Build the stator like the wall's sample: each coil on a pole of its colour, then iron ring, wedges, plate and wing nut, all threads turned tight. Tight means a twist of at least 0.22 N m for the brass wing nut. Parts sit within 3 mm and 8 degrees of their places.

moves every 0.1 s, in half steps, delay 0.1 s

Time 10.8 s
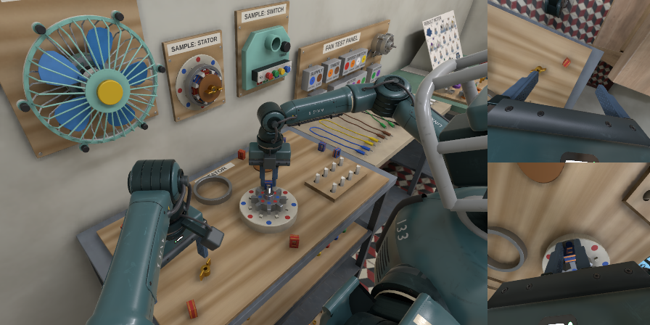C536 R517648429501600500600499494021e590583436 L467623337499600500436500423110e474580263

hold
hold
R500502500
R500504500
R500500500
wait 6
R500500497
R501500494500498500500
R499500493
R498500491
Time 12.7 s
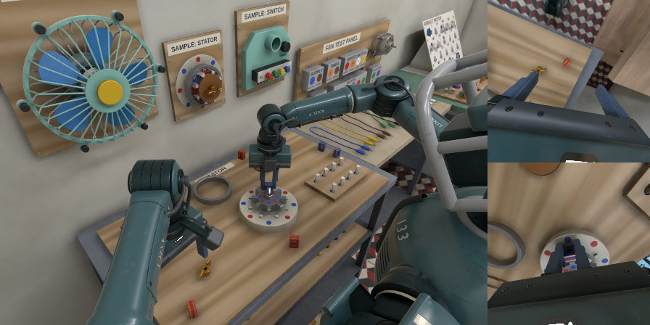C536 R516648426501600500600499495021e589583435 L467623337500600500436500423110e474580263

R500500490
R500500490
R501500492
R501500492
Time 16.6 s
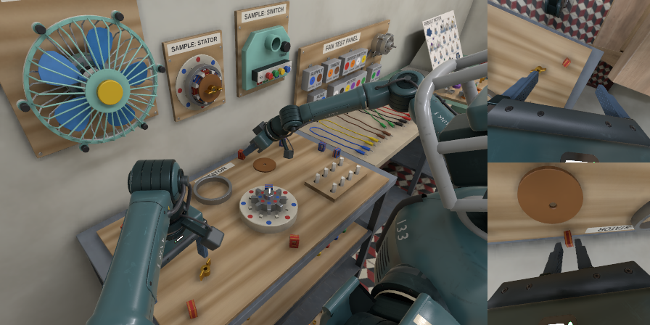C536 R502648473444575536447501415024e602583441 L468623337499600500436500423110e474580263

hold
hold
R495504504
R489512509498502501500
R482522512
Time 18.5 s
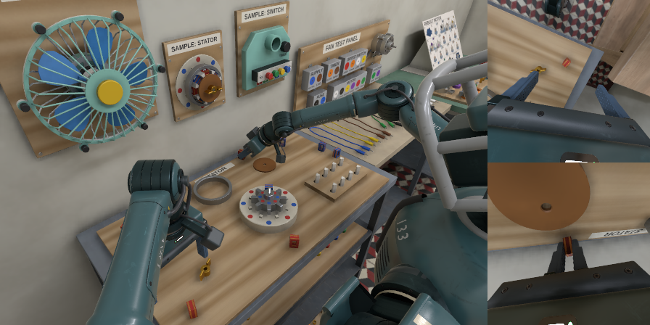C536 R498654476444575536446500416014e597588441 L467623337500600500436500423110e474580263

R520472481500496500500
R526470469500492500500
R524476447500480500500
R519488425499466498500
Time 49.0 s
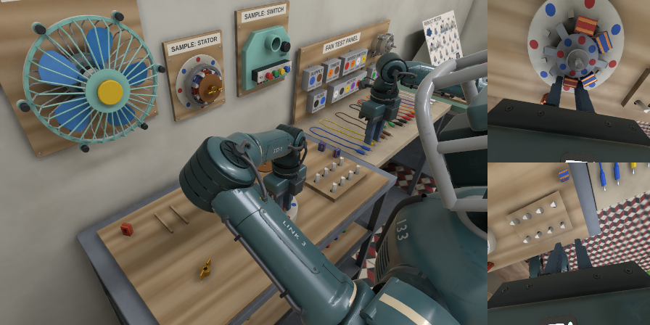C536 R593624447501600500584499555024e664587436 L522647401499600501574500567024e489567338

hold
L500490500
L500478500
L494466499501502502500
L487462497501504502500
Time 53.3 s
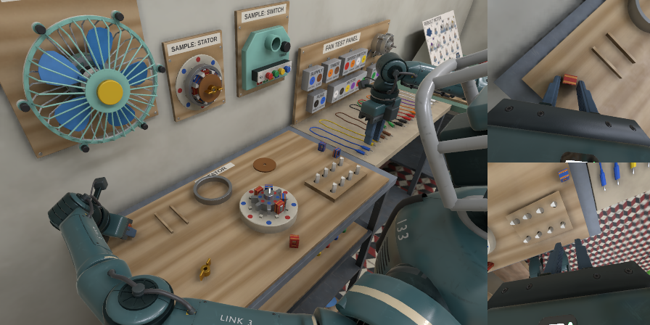C536 R593624447501600500584499555024e664587436 L421654390514585551596501473032e464601307

hold
L500500500500500500500
hold
hold
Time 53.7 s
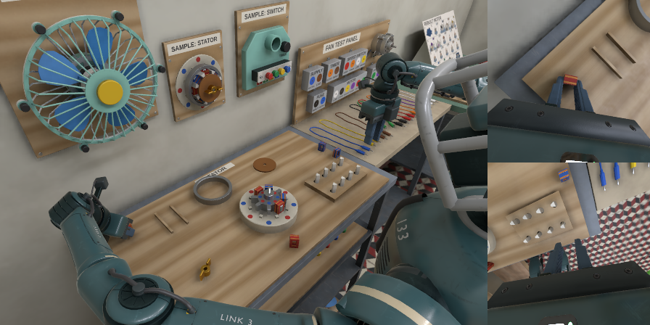C536 R593624447501600500584499555024e664587436 L421654390513585551596501473021e464601307

hold
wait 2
L498490494
L497478487
L499462480
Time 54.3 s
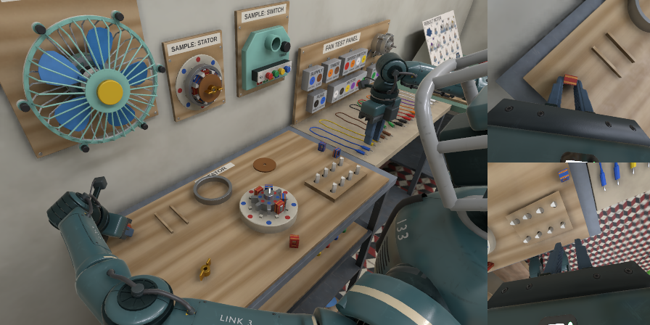C536 R593624447501600500584499555024e664587436 L420652389513585551596501474021e463600305

L507450477500502500500
L526456481500508500500e502470465
L551470493500512500500
L578482507500516500500
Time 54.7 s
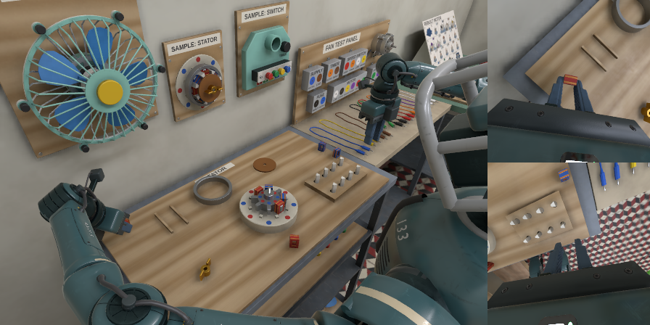C536 R593624447501600500584499555024e664587436 L426643385515585550595501469021e463594298

L598490516500520500500
L612492520500522497500
L616494522500522497500
L616494522500524500500
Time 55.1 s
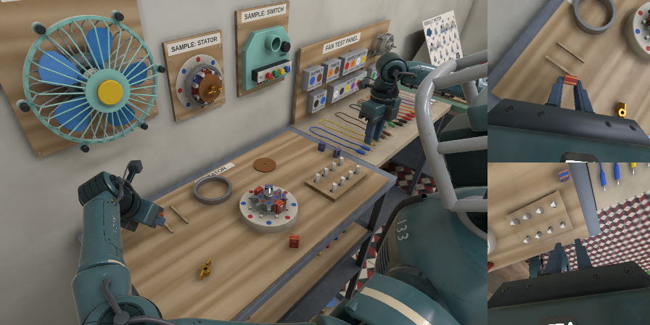C536 R593624447501600500584499555024e664587436 L450641389523585547589501454021e464592294

L616494519500524500500e502486509
L617492521500524497500e504480515
L617492521500522497500
L614494521500522500500
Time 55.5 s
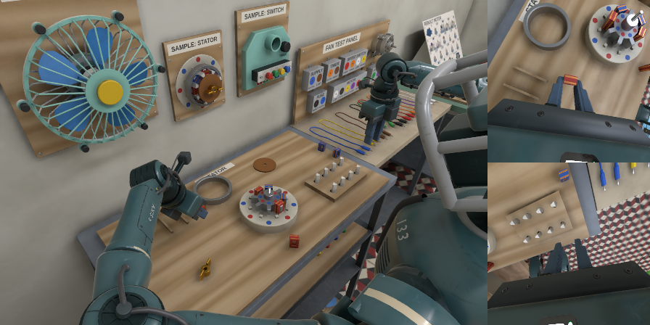C536 R593624447501600500584499555024e664587436 L476639394531585542579501439021e464589297

L610494519500522500500
L596496517500520500500
L581502514500518500500
L556518509502512499500
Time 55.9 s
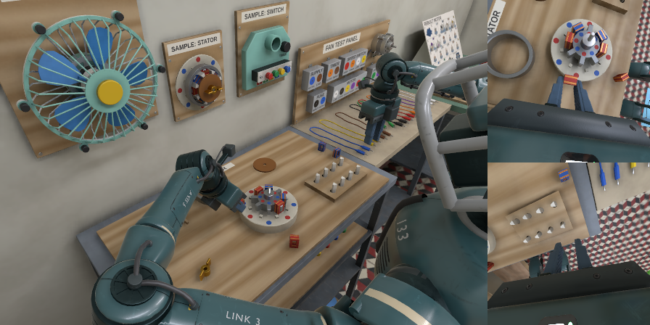C536 R593624447501600500584499555024e664587436 L497639398537585537569502428021e465587304

L532532505502506499500
L513534503
L503528500
L500516500e501500504
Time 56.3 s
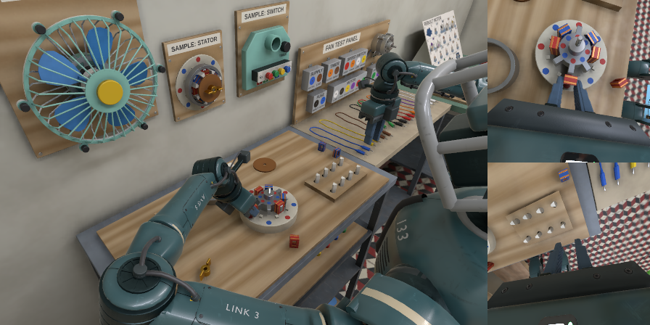C536 R593624447501600500584499555024e664587436 L502646399538585536567502426021e465590307

hold
hold
hold
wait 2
L501500504499500498500
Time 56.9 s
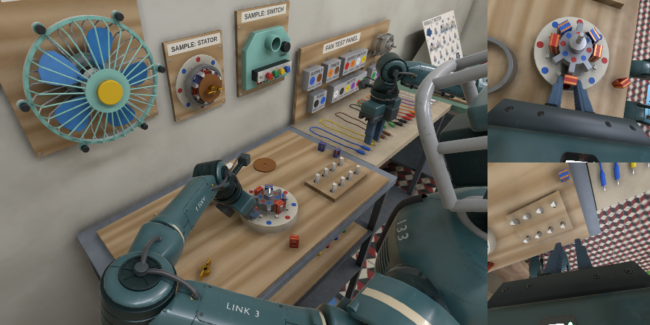C536 R593624447501600500584499555024e664587436 L502646399538585536567501426021e465589307

L503498507
L506498508
L508500507
L508500507
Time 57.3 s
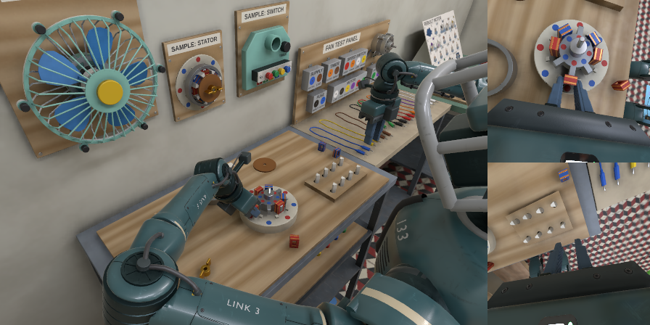C536 R593624447501600500584499555024e664587436 L503646400539585536567501426021e466589309

L508500507
L508500507
L508500507
L508500507
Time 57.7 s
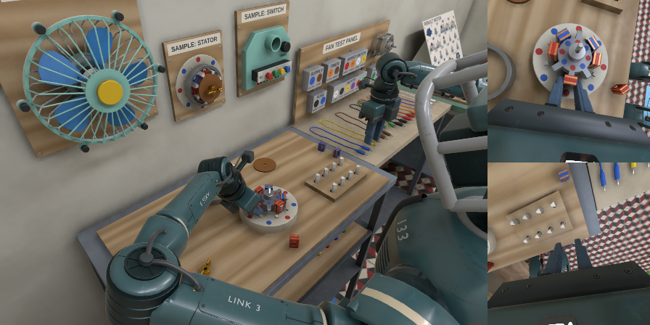C536 R593624447501600500584499555024e664587436 L505646402539585536567501426021e466589311

L507500505
L505500506
hold
hold
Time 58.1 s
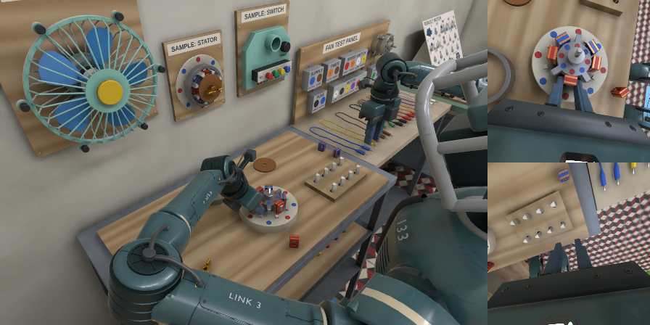C536 R593624447501600500584499555024e664587436 L506646403539585535567501426021e466588312

L501500502500500500500
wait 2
L501500502500500500510
L501500502500500500503
L500500500
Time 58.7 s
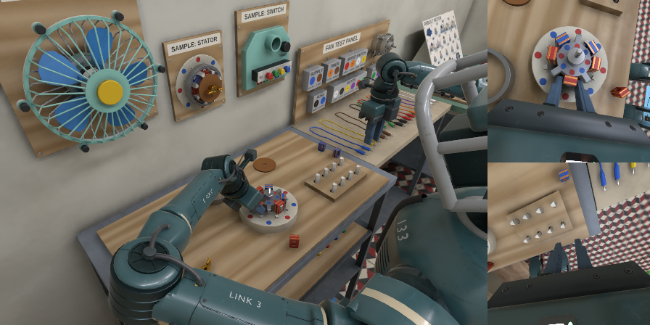C536 R593624447501600500584499555024e664587436 L506646403538585535567501426030e467588312

hold
hold
hold
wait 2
R496504508500508500508 L500488500
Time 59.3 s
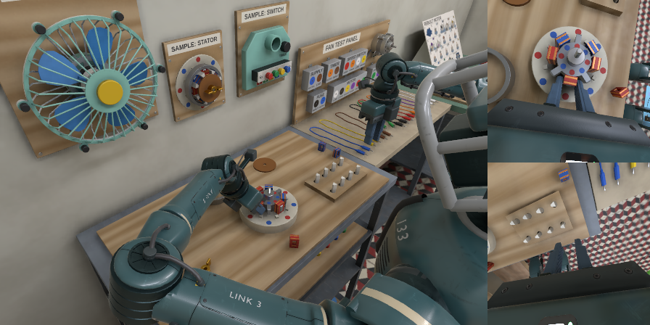C536 R593624447501600500584499555024e664587436 L506646403538585535567501426024e466588312

R488508517500516500500e490490503 L499476498
R477516532500530500500e478484508 L495462494
R465524546500546500500 L492456483497500503500
R457534561500560500500 L481466464493500508500
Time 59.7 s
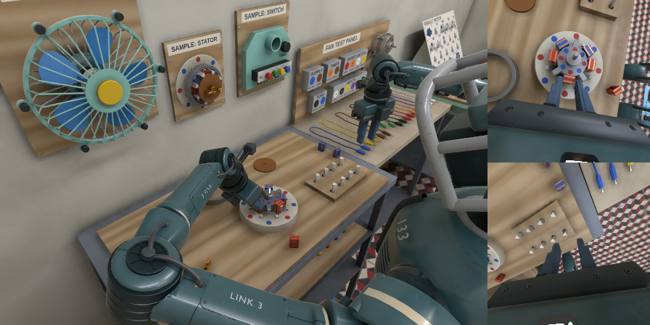C536 R588628454501600499594499534032e659584437 L505639401538586535567501426024e467585310

R448540573502570499500 L466478442490500510500
R445542578502574499500 L452480418486500514500
R445540578501576502500e428490519 L443480404484502518500e502480426
R447540574501574502500e426492516 L441478399484502518500e504482422
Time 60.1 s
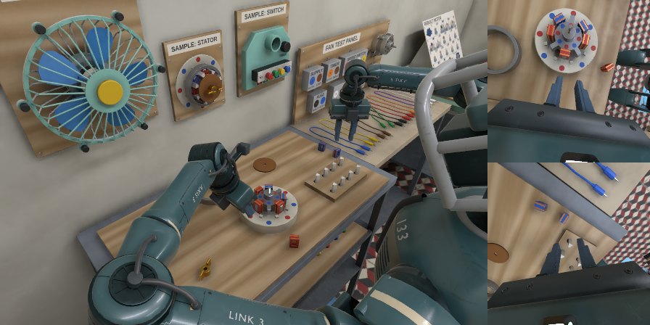C536 R576637470502600499598498479032e644582442 L495634384528592526567501426024e466581296

R452536567503566500500 L440478397482500519500e505492421
R462532554503552500500 L437478397482500519500e509496426
R472526538501538502500 L438476395482500519500
R485522520501520502500 L440476397482500519500
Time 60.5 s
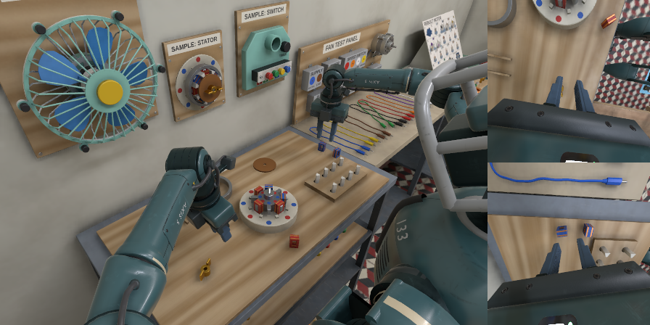C536 R568644482502600499581498442032e631583445 L482629361514598515567502426024e468581279

R495520507 L441478399481500518500
R501512502 L447480409483500517500
R500504500500500500500 L455482426486500514500
L467488447490500510500
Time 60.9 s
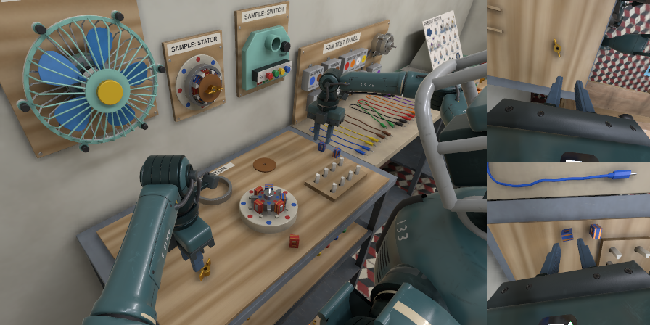C536 R567647483502600499579498439032e630584445 L469624340501600503567501426024e471585267

L480494470493500508500
L491498486
hold
hold
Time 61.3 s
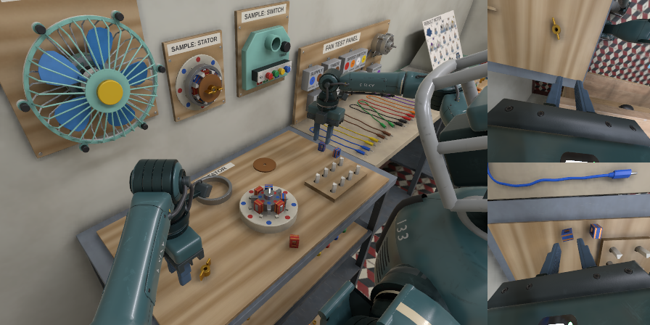C536 R567647483502600499579498439032e630584445 L468623337499600501567501426024e471586264

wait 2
R500506500
R500516500
R502528499500502500500
R502536499
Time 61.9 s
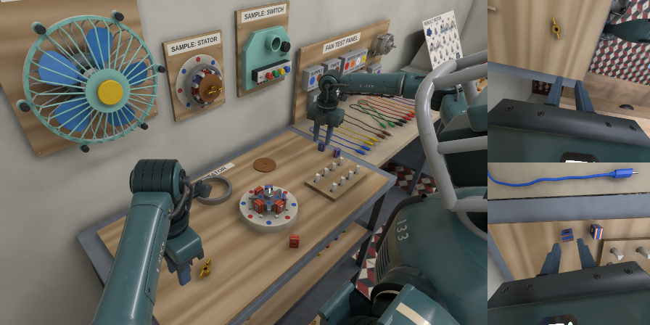C536 R567649483502600499579498439032e630586445 L468623337499600500567501426024e471586264

R500532500
R500520500
R500510500
hold
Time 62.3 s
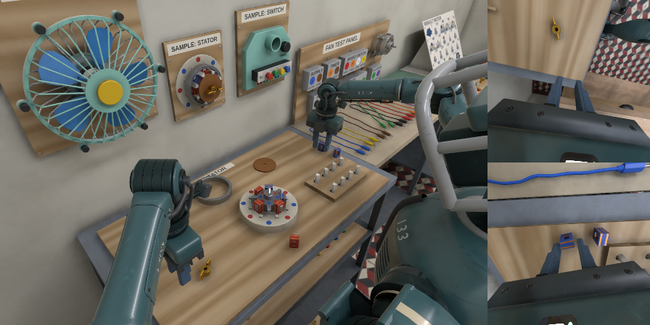C536 R567655483502600499579498439032e630588446 L468623337499600500567501426024e471586264

hold
hold
R500500500500500500468
hold
hold
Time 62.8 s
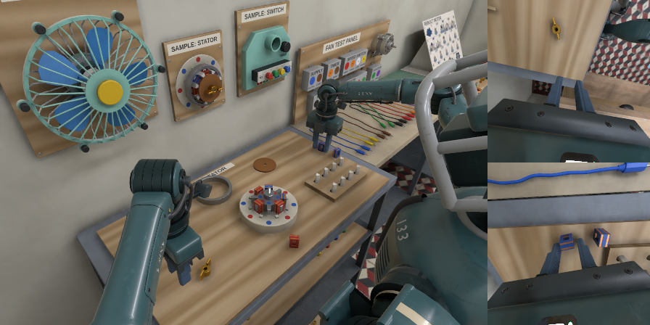C536 R567655483502600499579498439025e630588446 L468623337499600500567501426024e471586264

hold
hold
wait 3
R500488500
R500472500
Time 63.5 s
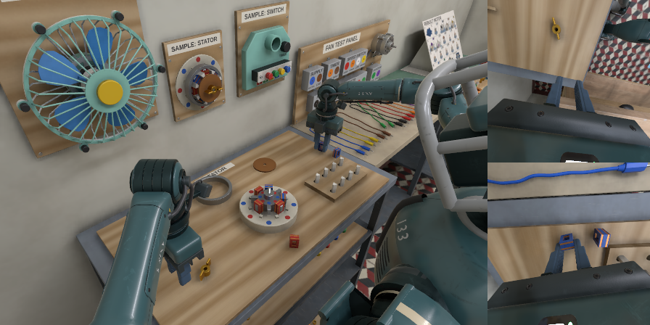C536 R567655483502600499579498439021e630588446 L468623337499600500567501426024e471586264

R497448497
R494430492500498500500
R484418477500494500500e496462488
R474422459500492500500e493462488
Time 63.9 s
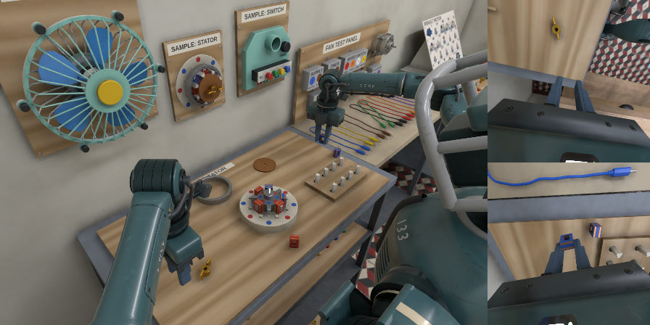C536 R566642482501600499580499440021e630582444 L468623337499600500567501426024e471586264

R463442435500488500500e488466489
R450464417499484498500
R444484406499482498500
R441496399498482501500
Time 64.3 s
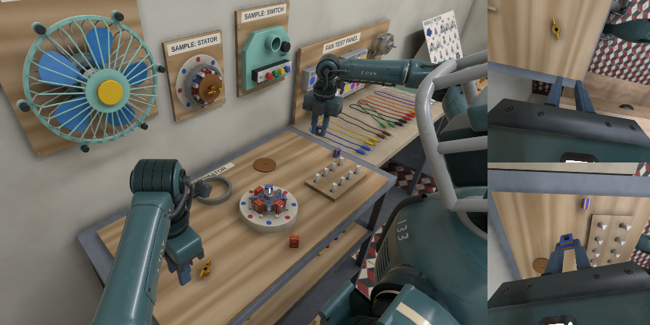C536 R555631464502600500586498450021e625576442 L468623337499600500567501426024e471586264

R443502397498482501500
R441502399500480500500e454480488
R441504399500480500500e447480486
R440502397498482501500e443484484
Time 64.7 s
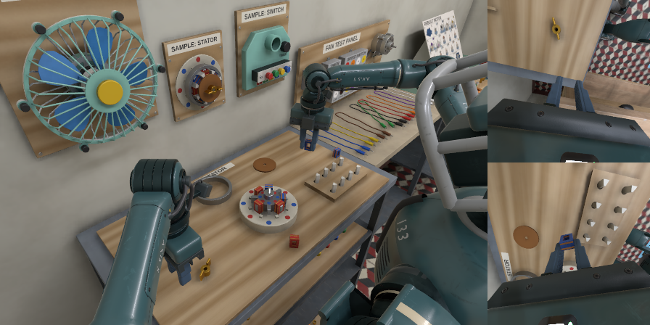C536 R544631444502600501592498461021e615572440 L468623337499600500567501426024e471586264

R442502400498482501500e438486481 L500500500
R442502400500480500500e434488476
R443502397500480500500e430490471
R441502399498482501500e428492465
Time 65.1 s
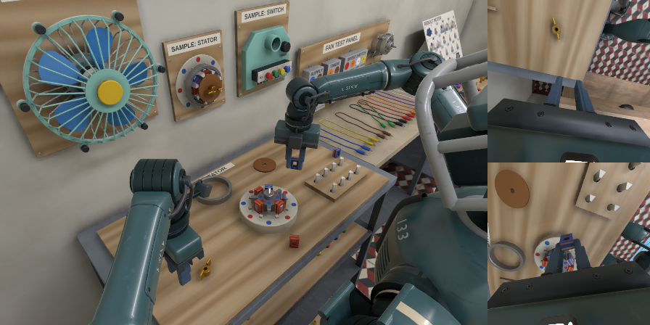C536 R531632422502600501597498475021e600569434 L468623337499600500567501426024e471586264

R442504400498482501500
R445508403500482500500
R455522418500484500500
R467538440498488501500
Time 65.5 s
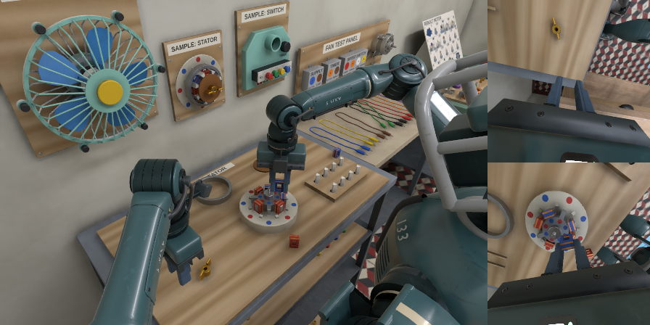C536 R517634398502600501600498490021e585569426 L468623337499600500567501426024e471586264

R479552465498492501500
R491558482
R497548493e489514499
R500532500
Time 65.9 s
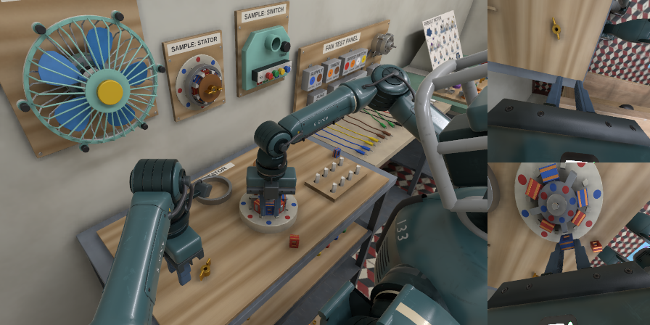C536 R514646393502600501600498494021e579574424 L468623337499600500567501426024e471586264

R500516500
hold
hold
hold
hold
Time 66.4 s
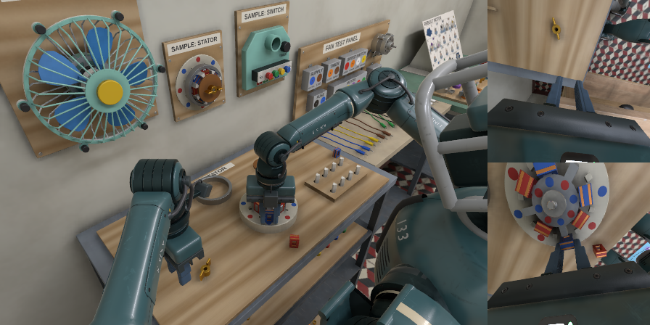C536 R514647393502600501600498494021e579575424 L468623337499600500567501426024e471586264

R500500503
R499500506
R499500508500498503500
R500498510
R502500512500500500500
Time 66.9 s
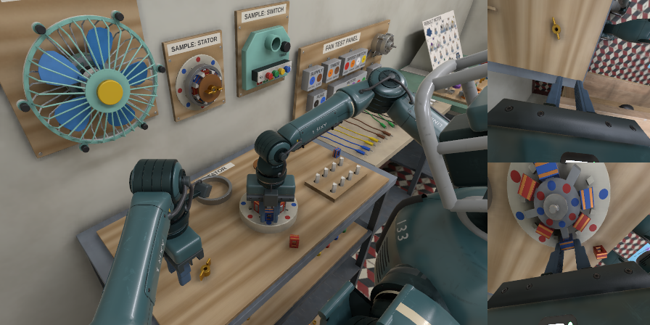C536 R514647394500600501600500495021e580575425 L468623337499600500567501426024e471586264

R502500512
R500500510
R500500510
R500500510
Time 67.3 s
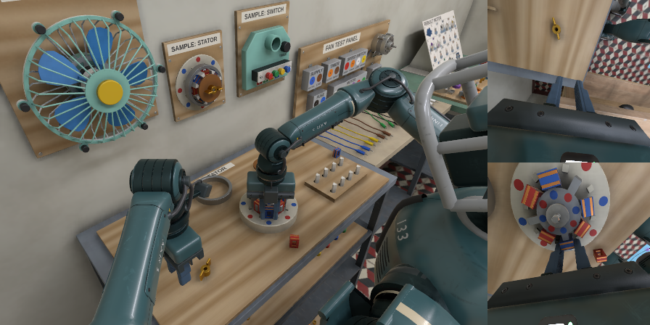C536 R514647397501600501600499494021e580575426 L468623337499600500567501426024e471586264

R500500510
R500498510
R500498510
R499500506
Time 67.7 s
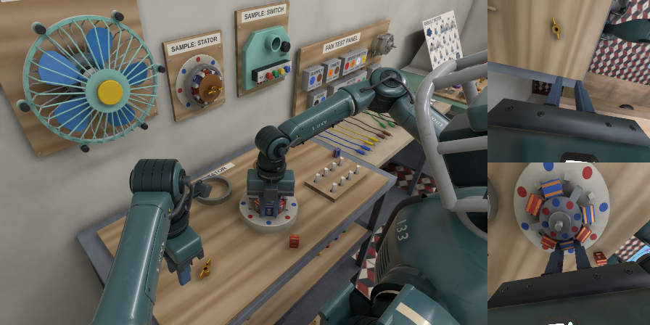C536 R515647399501600500600499495021e581576427 L468623337499600500567501426024e471586264

R500500503
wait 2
R500500503503500500510
R500500503503500500503
hold
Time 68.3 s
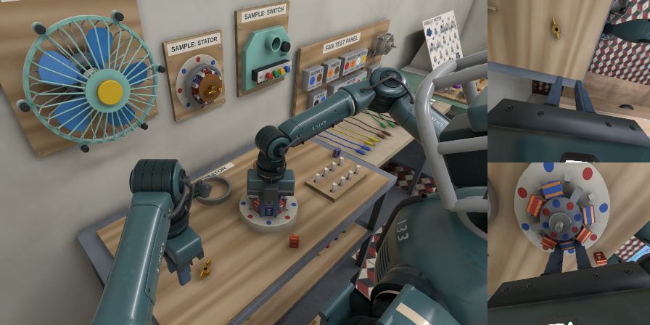C536 R515647399501600501600499494027e581575426 L468623337499600500567501426024e471586264

R501500502500500500500
R500500500
hold
hold
hold
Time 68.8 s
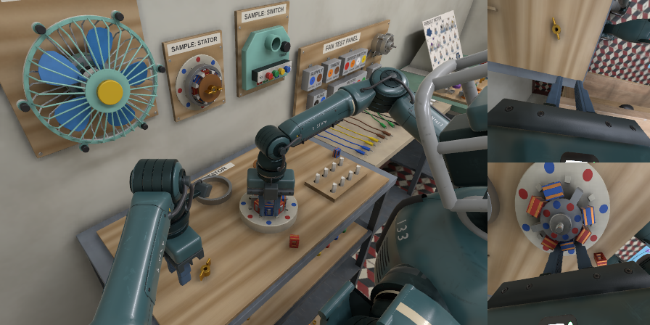C536 R514647399501600501600499494024e581575427 L468623337499600500567501426024e471586264

hold
R500490500
R502478499
R503468497
R507464492
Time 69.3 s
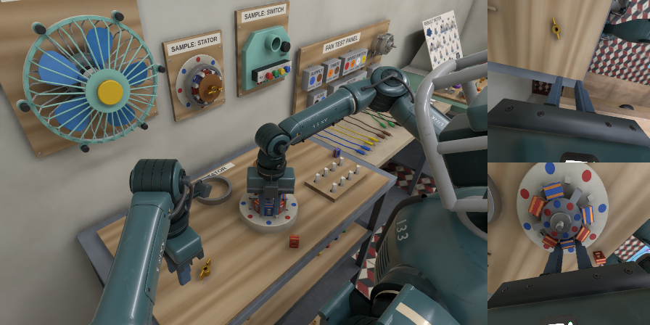C536 R515644399501600501600499494024e582574426 L468623337499600500567501426024e471586264

R519478482500502500500
R532494469
R544508456500502500500
R552516450502504499500e513480497
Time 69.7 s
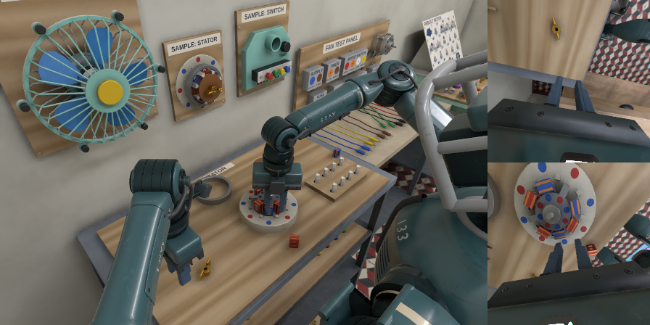C536 R521641392500600501600500493024e585570427 L468623337499600500567501426024e471586264

R546518455e509482495
R535518467e505490496
R517518483
R508518494
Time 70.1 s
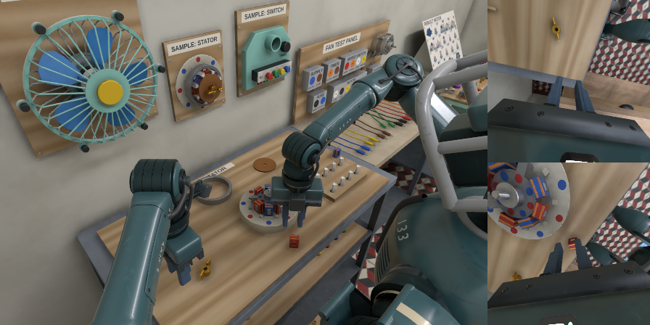C536 R529644385501600502600500492024e586568426 L468623337499600500567501426024e471586264

R503512497
R500504500
hold
hold
hold
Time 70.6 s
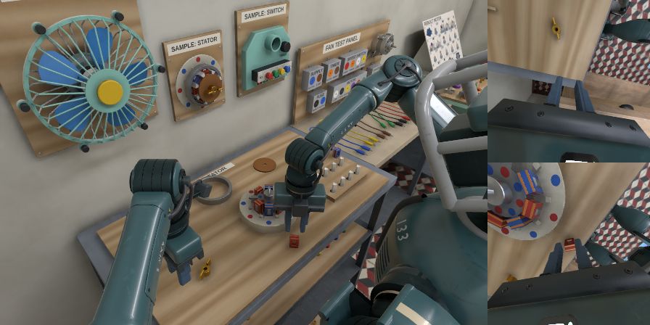C536 R529646385501600502600499492024e586568426 L468623337499600500567501426024e471586264

R499508498500502500508
R499516498
R500528500
R500536500498500501500
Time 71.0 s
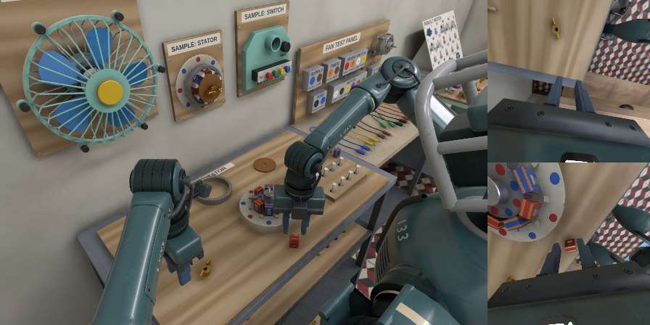C536 R529650385501600502600499491032e585570426 L468623337499600500567501426024e471586264

R500532500
R500520500
R500508500
hold
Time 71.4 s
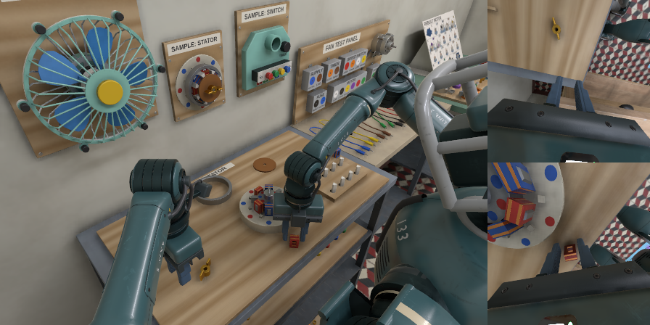C536 R529655385500600501600500491032e584572427 L468623337499600500567501426024e471586264

R500500500
hold
R500500500499500498468
hold
hold
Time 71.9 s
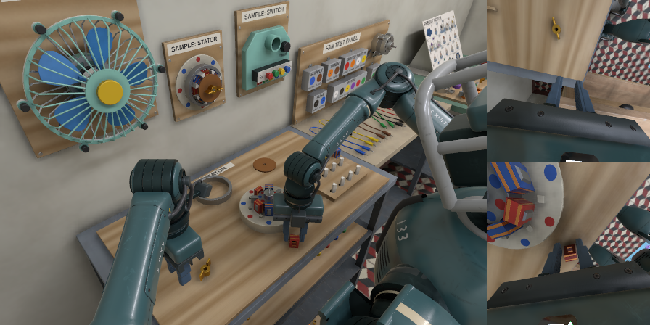C536 R529655385501600501600499491022e583573427 L468623337499600500567501426024e471586264

hold
hold
hold
R500490500
R500474500
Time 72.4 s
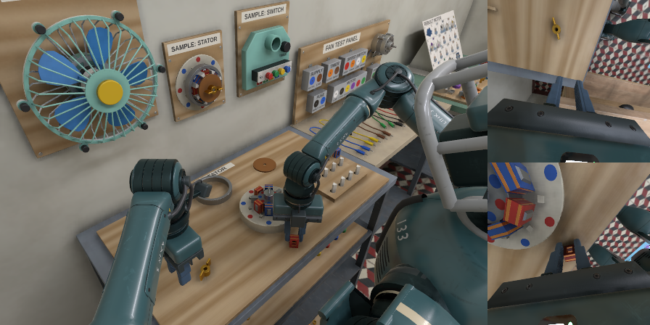C536 R529653385501600501600499491021e584572427 L468623337499600500567501426024e471586264

R498452501501502502500
R499436508500506500500
R500430526500516500500
R498436545500526500500e532472502
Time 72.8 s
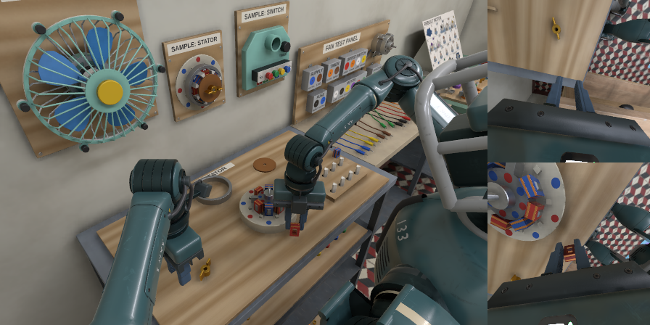C536 R529641387500600501599500485021e589567427 L468623337499600500567501426024e471586264

R498454571502540499500e538480508
R500476592502552499500e539492517 Le503492500
R499490604500558500500e538502521
R498500605500558500500e531506519
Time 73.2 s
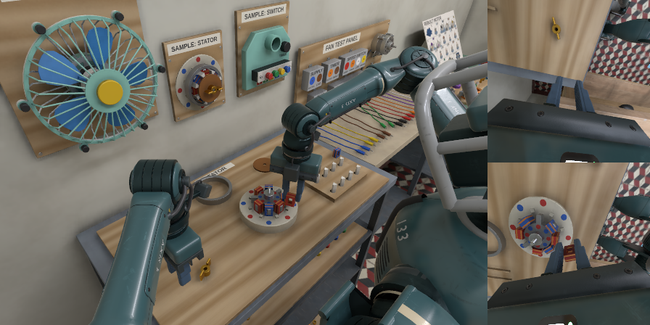C536 R529634406501600501587499450021e597565430 L468623337499600501567501426024e472585264

R499516591500550500500
R500530570500538500500
R500546544503524500500
R501554520503512500500
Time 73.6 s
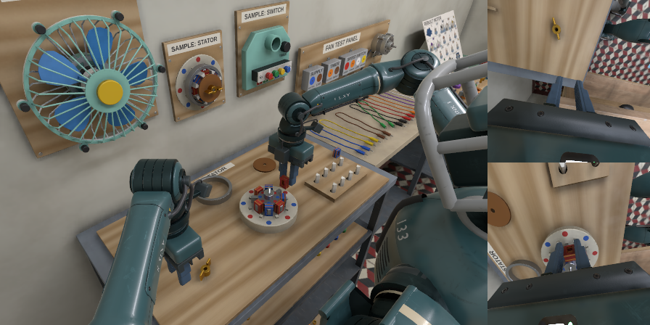C536 R529641422501600500568499427021e600569434 L468623337499600500567501426024e472585264

R501544507500506500500
R501530502
R500514500
hold
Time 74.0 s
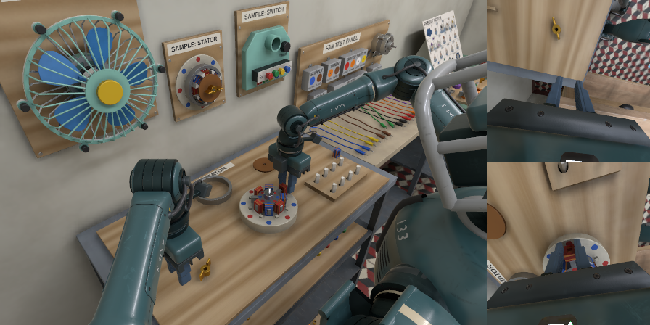C536 R529647423501600501566500425021e599572435 L468623337499600501567501426024e472585264

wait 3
R499502498
R497502497500498500500
R495500494
R492502491
R491502492
